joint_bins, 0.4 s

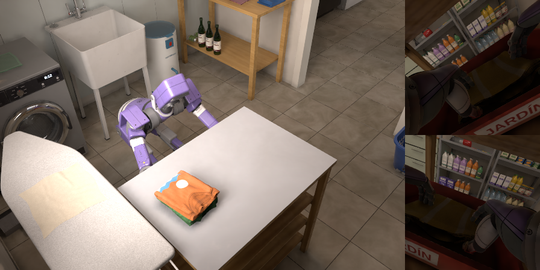R joints 115 28 -70 79 37 -49 62, 794 -51 542, 23 31 -92, 97 -1 24, 56, tips 15 11 124, 21 83 126, 4 83 125, -13 84 122. L joints 96 14 -33 81 12 -70 31, 793 101 541, 24 -3 -97, -97 1 -24, 56, tips 15 -12 124, 21 -83 126, 4 -83 125, -13 -84 122. Torso joints 24. Base. Camera 1569 -947 2102, -55 49 -67, 69 73 -3

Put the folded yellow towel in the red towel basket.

135 124 128 118 151 118 115 165 128 128 128 128 128 128 128 128 128 128 128 128 137 125 130 117 140 114 122 166 128 128 128 128 128 128 128 128 128 128 128 128 128 128 128 128
